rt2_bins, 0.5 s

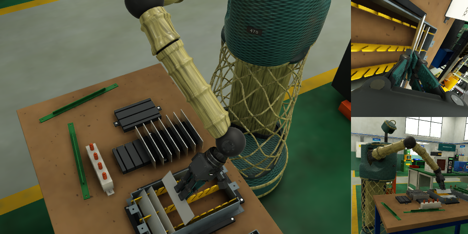R 844 27 104, 50 -40 -76, 62 -45 64, 2. Base. Camera 1397 290 1166, -58 -30 -76, -46 89 0

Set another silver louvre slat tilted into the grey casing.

0 132 124 121 127 127 128 255 128 128 128
